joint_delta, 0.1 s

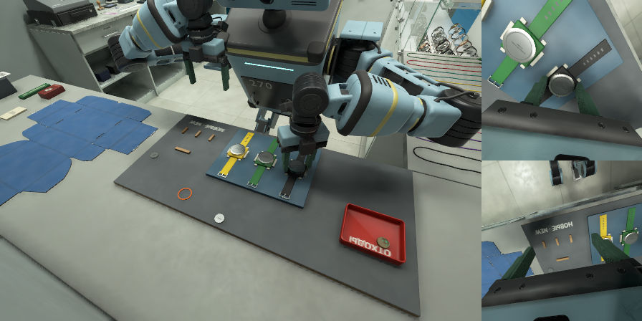R joints 129 31 -57 125 -63 115 -78, 341 -129 180, 0 0 -100, 0 100 0, 110. L joints 121 47 -78 120 -85 100 -72, 441 193 47, 0 0 -100, -57 82 0, 55. Torso joints 324. Base. Camera 869 262 493, -61 -35 -71, -45 89 -5

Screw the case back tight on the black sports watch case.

L500500500500500500500460 B500500500
